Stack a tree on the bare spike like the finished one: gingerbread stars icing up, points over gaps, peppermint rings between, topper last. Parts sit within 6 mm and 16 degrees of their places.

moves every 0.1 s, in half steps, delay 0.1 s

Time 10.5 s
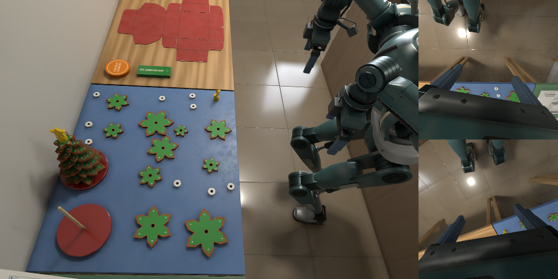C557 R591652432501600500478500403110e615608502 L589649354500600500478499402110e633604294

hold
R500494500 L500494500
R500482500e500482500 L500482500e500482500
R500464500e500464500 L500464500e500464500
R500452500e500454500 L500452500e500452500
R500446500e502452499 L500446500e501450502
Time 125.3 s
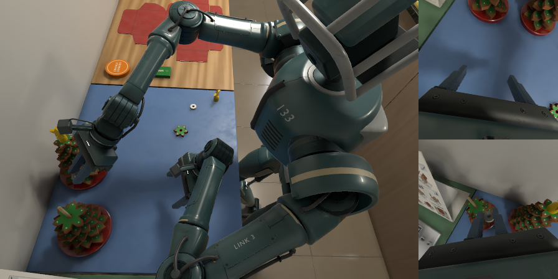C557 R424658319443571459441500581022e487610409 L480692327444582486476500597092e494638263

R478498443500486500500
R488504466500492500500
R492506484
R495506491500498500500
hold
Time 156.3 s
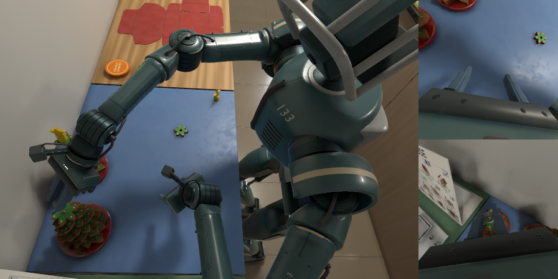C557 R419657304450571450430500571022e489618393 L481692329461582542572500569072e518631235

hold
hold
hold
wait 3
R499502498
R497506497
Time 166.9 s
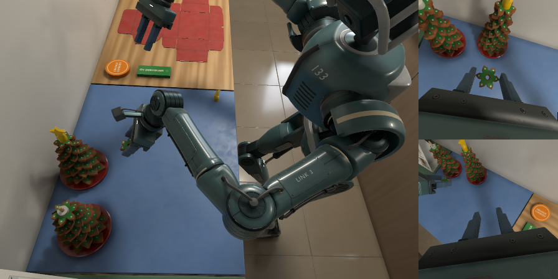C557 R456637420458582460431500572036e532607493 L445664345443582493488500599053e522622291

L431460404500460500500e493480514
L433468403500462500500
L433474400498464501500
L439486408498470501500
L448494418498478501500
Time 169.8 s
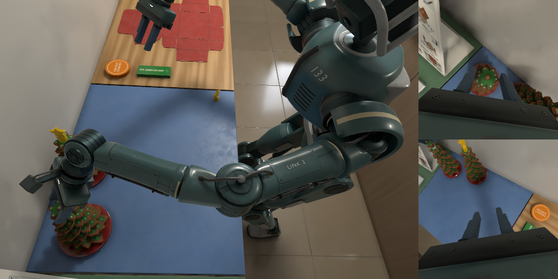C557 R456637420458582460431500572036e532607493 L417662302450582471449500586053e516623301

L500510500
hold
hold
L502504499499500498515
hold
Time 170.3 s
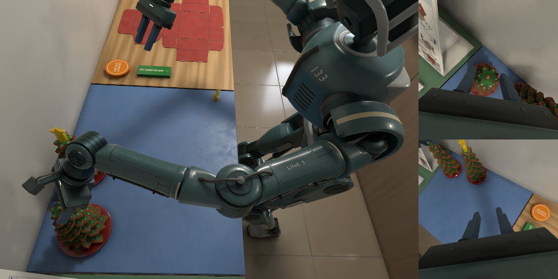C557 R456637420458582460431500572036e532607493 L417664302450582471449500586053e516623301

hold
L500500500
L503498503
L512494511
L525486524
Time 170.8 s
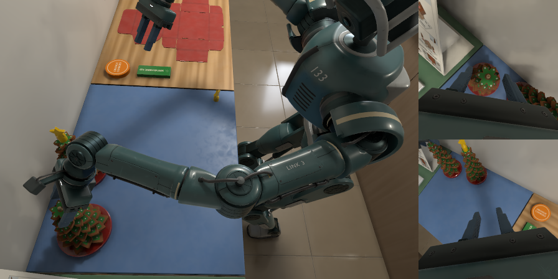C557 R456637420458582460431500572036e532607493 L417664302451582470449500586068e516623301

L545486546500504500500
L562492568500508500500
L574500587502514499500
L580506597502520499496
L581512601502524499500
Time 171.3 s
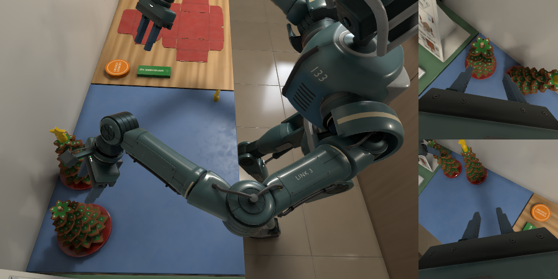C557 R456637420458582460431500572036e532607493 L434663321448582475458500591066e522622290

L583516603502526499495
L580518603502526499500e503500495
L581522604502528499500
L581524604502530499500
L581524607502532499496
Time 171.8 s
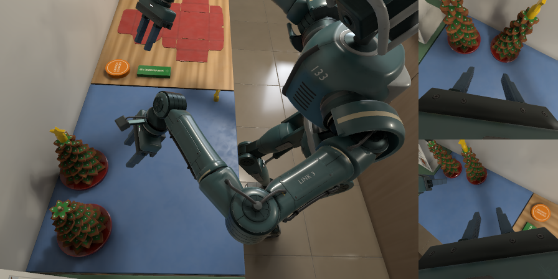C557 R456637420458582460431500572036e532606493 L453667345444582487478500598061e523622289

L579522606500532500500
L579524606500532500500
L579526606502534499500e477508545
L579526606502534499500
L581526604502532499500
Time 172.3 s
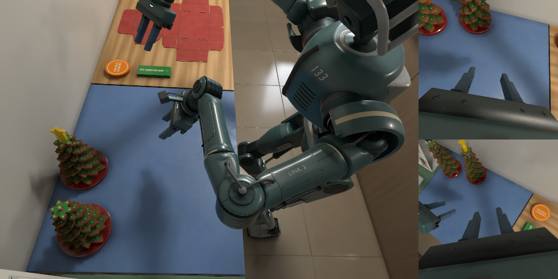C557 R456637420458582460431500572036e532607493 L475674376443582506511500599057e517626299

L581526604502532499500
L580526603500532500500
L578528604500530500500e479516582
L581528604502530499500e485518588
L580526603502528499500e489518587
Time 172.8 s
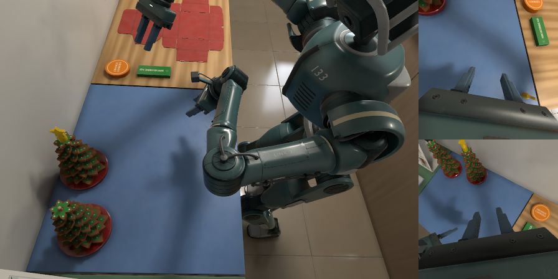C557 R456637420458582460431500572036e532606493 L494681401446582520535501594057e512630315

L578528601502526499500e495520595
L577526600502524499500
L568524589501520502500
L557520575501516502500
L547516560500512500500
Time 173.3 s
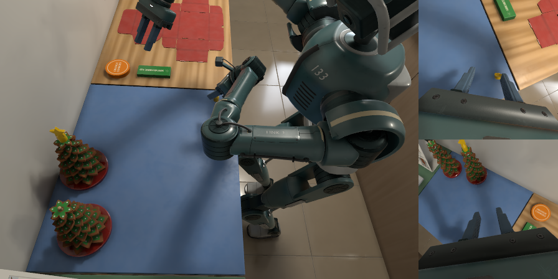C557 R456637420458582460431500572036e532606493 L513688426451582531554501584057e511636339

L538512546502510499500
L523508528
hold
L500500500500500500500
hold
hold
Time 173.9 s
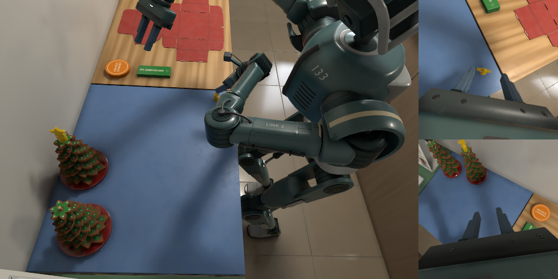C557 R456637420458582460431500572036e532606493 L519691435454582534559500581057e514638349

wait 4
L488506502
L480516504
L477534503
L480548504
L487544500
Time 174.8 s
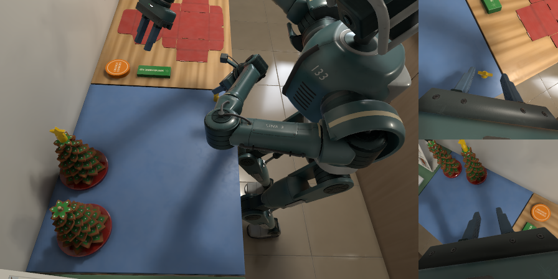C557 R456637420458582460431500572036e532606493 L516696435454582534559500581057e514641349

L494528499
L500514500
L500506500500500500474
L500504500
L500504500
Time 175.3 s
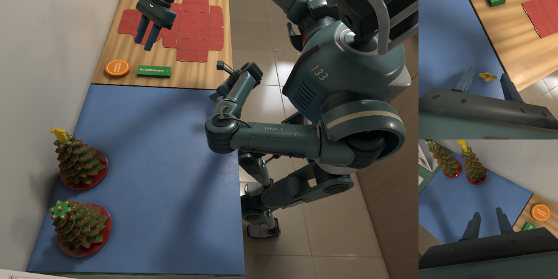C557 R456637420458582460431500572036e532606493 L514701435454582534559500581057e514644348

hold
hold
hold
hold
hold
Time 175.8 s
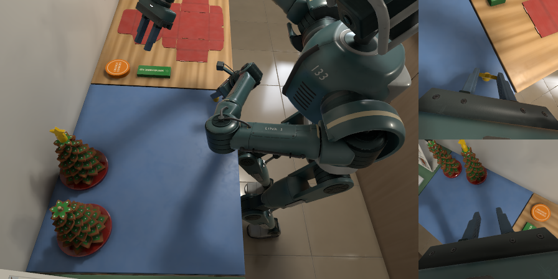C557 R456637420458582460431500572036e532606493 L514702435454582534559500581039e515644348

L500500500500500500492
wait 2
L495484494
L489468483
L474452462500496500500e484464459
L457444439500494500500e482456437
L442440421500492500500e484454415
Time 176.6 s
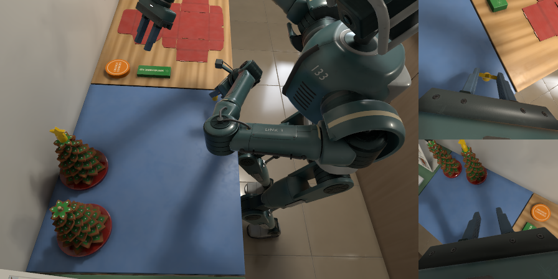C557 R456637420458582460431500572036e532606493 L511694430453582533558500582039e512637340

L435444409500490500500
L430448402498488501500
L429454398497486500500
L429458398497484500500
L429458398500484500500e522466404
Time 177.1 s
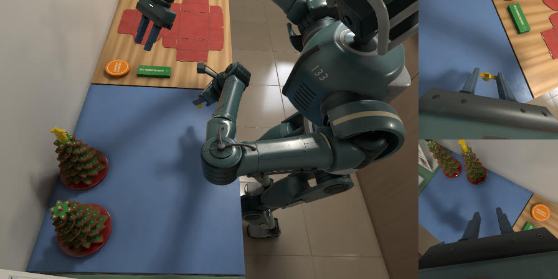C557 R456637420458582460431500572036e532606493 L495681407450582529550500587039e511630319

L427460396500482500500
L426462398498482501500
L426464398498482501500
L425466396498482501500
L425466393500482500500e537482438
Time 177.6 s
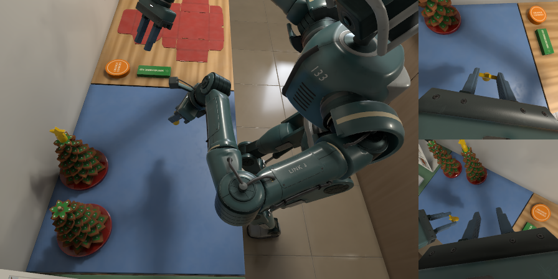C557 R456637420458582460431500572036e532607493 L477670380446582521536500593039e519623296

L426468395499482498500e535480448
L426466395497482500500
L425470396498482501500
L425468396500482500500
L425470396500482500500
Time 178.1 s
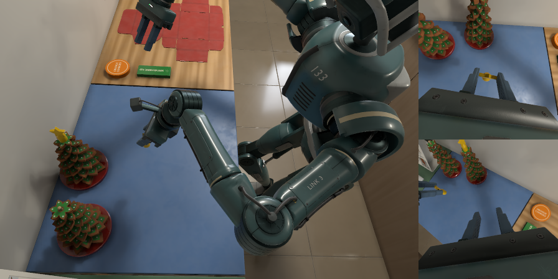C557 R456637420458582460431500572036e532607493 L458661352444582512521500598039e527620283

L425470396498484501500
L424472399498486501500
L423472398500486500500e500486503
L422474399500486500500
L425476406498488501500
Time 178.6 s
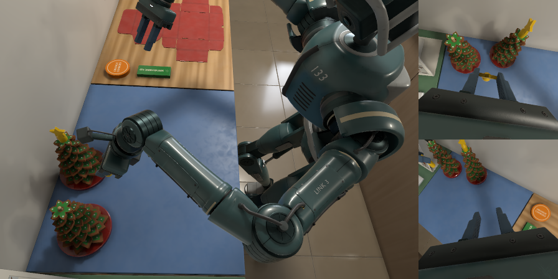C557 R456637420458582460431500572036e532607493 L438653325443582504507500600039e530618281

L434482420498490501500
L451488444498492501500
L467494470
L481498487
L491500492
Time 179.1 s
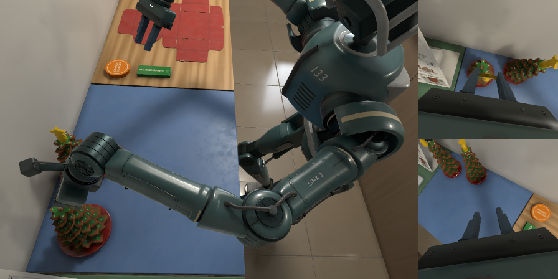C557 R456637420458582460431500572036e532607493 L423649306443582500499500600039e525617286

L496500495500498500500
hold
hold
hold
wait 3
L492500496
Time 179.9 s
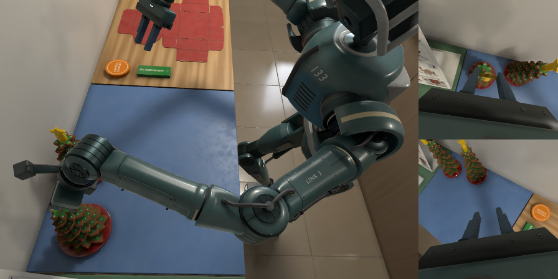C557 R456637420458582460431500572036e532607493 L422649305443582499498500600039e524617287

L485500494
L481502492
L484500493
L486500493
L491500495
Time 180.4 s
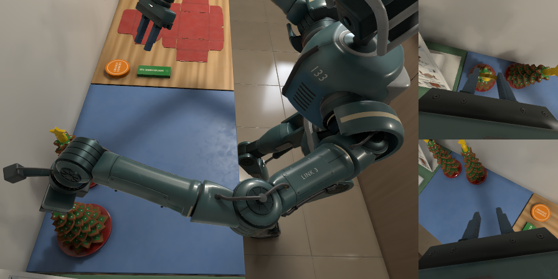C557 R456637420458582460431500572036e532607493 L418649303443582499498500600039e522617292

L493508498
L497516500
L500524500
L502524499
hold
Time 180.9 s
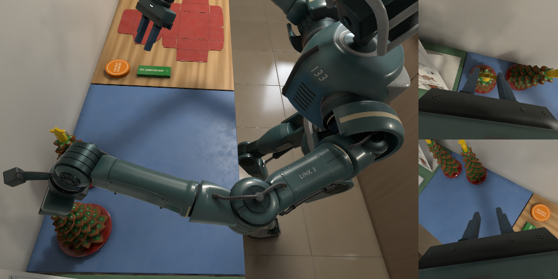C557 R456637420458582460431500572036e532607493 L417653303443582499498500600039e521619292

L500506500
hold
hold
L500500500500500500513
hold
hold
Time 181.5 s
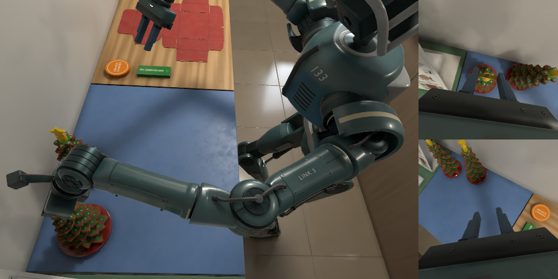C557 R456637420458582460431500572036e532607493 L417654303443582499498500600050e521619291

hold
L506492501500500500506
L517482502
L534464500500500500516
L553446498
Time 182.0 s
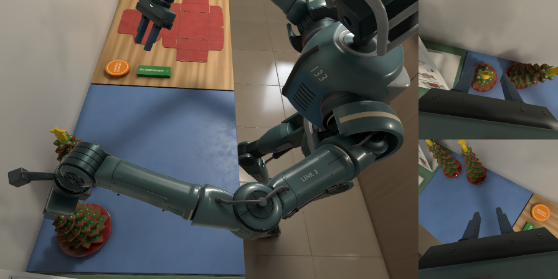C557 R456637420458582460431500572036e532607493 L420651303442582499498500600062e523618290

L566430498500500500524
L571426498
L570428500500500500523
L570428500
L560438500499500498511
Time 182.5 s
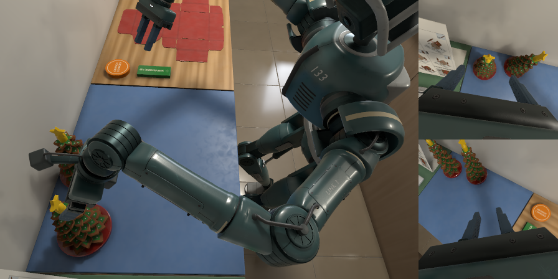C557 R456637420458582460431500572036e532607493 L439632303442581499498500600106e535611276

L544454500
L526474500502500499500
hold
L503498500
hold
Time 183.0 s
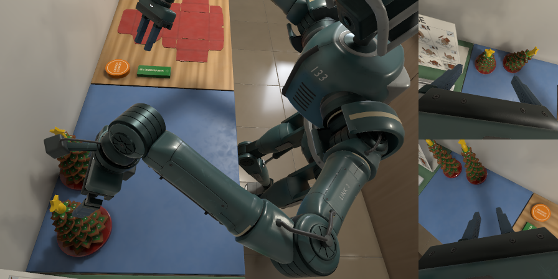C557 R456637420458582460431500572036e532607493 L445625303442582499498500600110e538609274

hold
hold
hold
hold
hold
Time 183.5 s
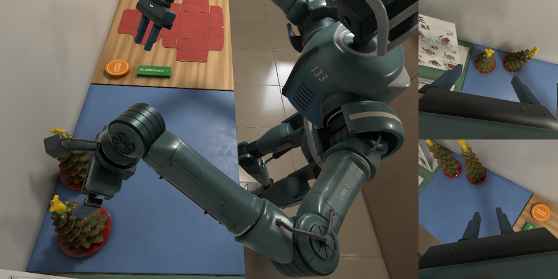C557 R456637420458582460431500572036e532607493 L445625303443582499498500600110e538609274

hold
hold
hold
hold
hold
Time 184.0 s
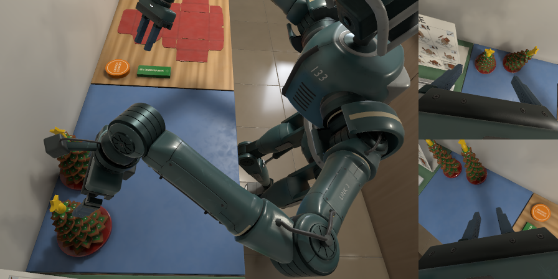C557 R456637420458582460431500572036e532607493 L445625303443582499498500600110e538609274

done
